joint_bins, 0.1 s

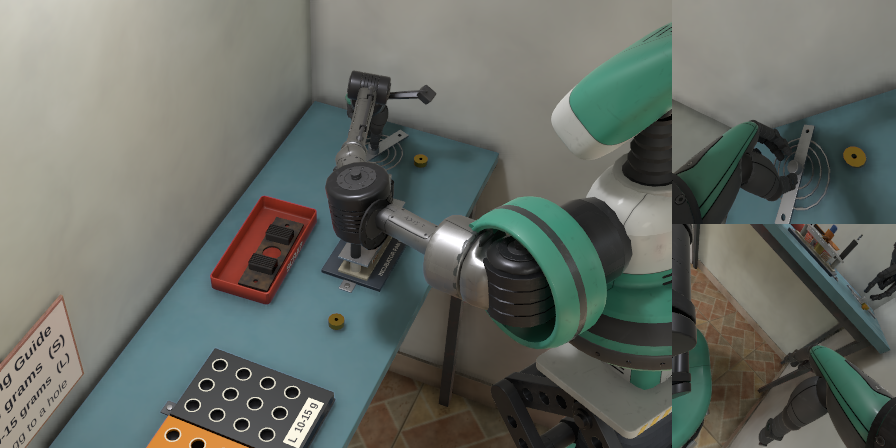R joints -41 43 3 136 43 -45 -24, 262 -200 693, 0 0 -100, 71 71 0, 96, tips 15 -12 123, 21 106 124, 4 106 125, -12 107 122, -28 104 102. L joints 87 15 -86 59 74 -48 9, 672 -8 844, 1 0 -100, -80 60 0, 26, tips 15 -26 125, 23 -67 125, 6 -67 126, -10 -40 66, -22 -39 60. Torso joints 216. Base. Camera -554 938 2123, 59 -41 -70, -57 -82 0

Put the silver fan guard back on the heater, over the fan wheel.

128 128 128 128 128 128 128 255 128 128 128 128 128 128 128 128 128 128 128 128 128 128 128 128 128 128 127 129 128 127 68 128 128 128 128 128 128 128 128 128 128 128 128 128 128 128 128 128 128 128
